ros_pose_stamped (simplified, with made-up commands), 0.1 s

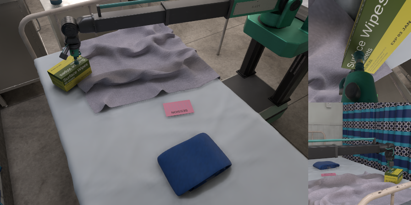R 1108 -237 836, 12 -3 -99, 88 -46 12, 0. Camera 1192 676 1530, -32 -56 -76, -87 49 0
pose: {position: {x: 1.1081, y: -0.2372, z: 0.8361}, orientation: {x: 0.852, y: 0.520, z: 0.042, w: 0.044}}
gripper: {position: 0.0000}

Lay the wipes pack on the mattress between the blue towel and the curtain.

pose: {position: {x: 1.1084, y: -0.2375, z: 0.8489}, orientation: {x: 0.852, y: 0.520, z: 0.044, w: 0.045}}
